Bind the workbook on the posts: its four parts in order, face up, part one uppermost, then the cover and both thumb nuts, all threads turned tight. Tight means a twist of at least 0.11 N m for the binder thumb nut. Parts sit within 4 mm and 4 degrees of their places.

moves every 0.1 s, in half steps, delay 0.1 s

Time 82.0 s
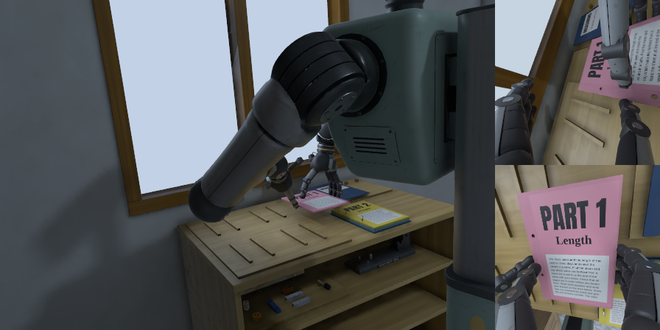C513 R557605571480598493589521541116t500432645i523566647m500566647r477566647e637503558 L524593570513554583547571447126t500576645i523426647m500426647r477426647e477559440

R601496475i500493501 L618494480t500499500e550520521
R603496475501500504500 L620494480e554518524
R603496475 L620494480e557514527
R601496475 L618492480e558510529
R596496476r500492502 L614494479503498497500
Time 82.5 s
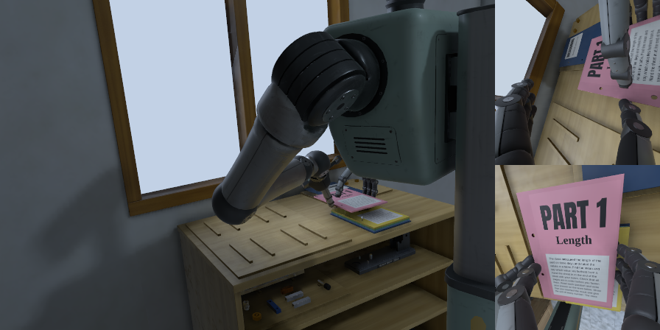C513 R586605566479597493589522540116t500432645i523566646m500566647r477566647e664505545 L553594565513553584547571448126t500576645i523426647m500426647r477426647e489563446

R581496477 L601494483
R568496482499498502500 L585494487505498495500
R546496486 L563494489
R529496487 L544494492
R512496489 L528492496
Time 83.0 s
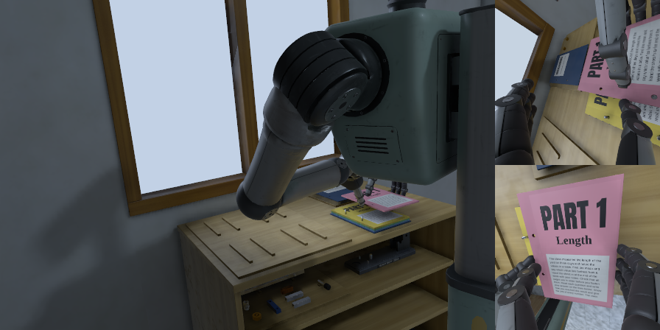C513 R608605562478597493588523541116t500432645i523566646m500566647r477566647e681506529 L576594561513552584546572448126t500576645i523426647m500426647r477426647e500564452

Ri500493502 Lt500499501
R493496494m500492501 L511494499
Lt500499501
hold
R486498492501498502500 L501496496
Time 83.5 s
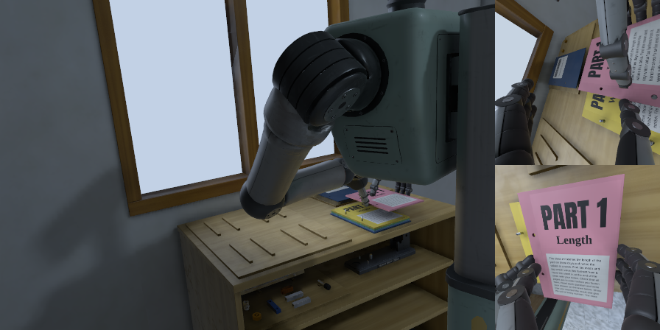C513 R611605561479597493588522541116t500432645i523566646m500566646r477566647e682506527 L578594560513552584546572448126t500576645i523426647m500426647r477426647e502564452

R475500487 L491496489
R460500480 L476498483e476500489
R449502475501498502500 L467500478504496495500e467498484
R444502471i500493502 L461502476504494495500e464500479
R444504471501496502500r500492501 L459502476
